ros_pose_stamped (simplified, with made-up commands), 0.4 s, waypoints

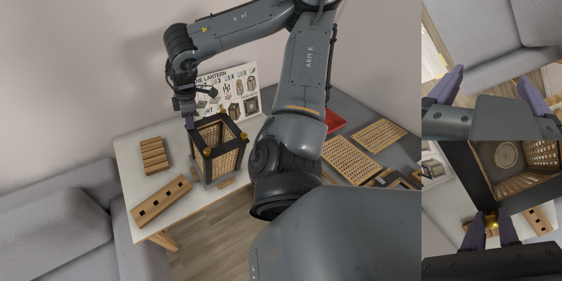R 275 -506 268, 0 0 -100, -30 96 0, 24. L 639 95 165, 25 -7 -96, 0 -100 7, 94. Base. Head -86 52. Camera 166 -75 717, 4 -62 -79, -100 -7 0
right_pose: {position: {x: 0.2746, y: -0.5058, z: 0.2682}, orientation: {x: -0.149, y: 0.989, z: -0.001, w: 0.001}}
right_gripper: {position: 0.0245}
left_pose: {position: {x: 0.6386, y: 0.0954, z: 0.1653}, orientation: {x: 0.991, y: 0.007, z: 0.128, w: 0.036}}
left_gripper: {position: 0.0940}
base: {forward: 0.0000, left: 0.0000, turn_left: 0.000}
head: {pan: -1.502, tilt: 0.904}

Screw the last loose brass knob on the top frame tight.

right_pose: {position: {x: 0.2725, y: -0.5058, z: 0.2683}, orientation: {x: 0.287, y: 0.958, z: -0.002, w: -0.002}}
right_gripper: {position: 0.0000}
left_pose: {position: {x: 0.6378, y: 0.0953, z: 0.1652}, orientation: {x: 0.991, y: 0.006, z: 0.127, w: 0.037}}
head: {pan: -1.500, tilt: 0.904}
